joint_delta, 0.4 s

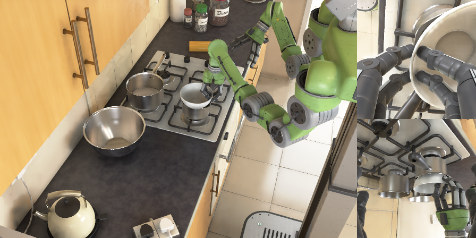R joints 56 -24 91 49 150 165 -67, 411 -401 221, 43 48 -76, -74 67 0, 126, tips 18 -74 147, 18 74 146, -18 74 146, -18 -74 146. L joints -43 24 44 43 123 140 -2, 484 -170 140, 5 0 -100, 99 16 5, 0, tips 18 7 145, 18 -8 147, -18 -8 147, -18 7 146. Torso joints 828. Camera 166 1191 1316, 24 -69 -69, -94 -33 0

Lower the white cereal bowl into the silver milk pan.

Rt500499500i500500500m500500500r500500500 L499501495501503496503500t501473483i500540469m500540470r500461471
